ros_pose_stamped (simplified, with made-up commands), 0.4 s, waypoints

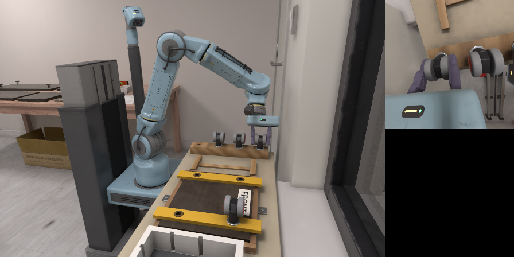R 488 -68 54, 0 -49 -87, -100 0 -1, 38. Camera 503 -885 388, -26 91 -33, 96 26 -4
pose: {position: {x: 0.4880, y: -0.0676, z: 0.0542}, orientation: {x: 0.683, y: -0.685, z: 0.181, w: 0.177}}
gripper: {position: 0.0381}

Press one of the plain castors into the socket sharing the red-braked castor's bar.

pose: {position: {x: 0.4877, y: -0.0680, z: 0.0602}, orientation: {x: 0.683, y: -0.685, z: 0.181, w: 0.177}}
gripper: {position: 0.0285}
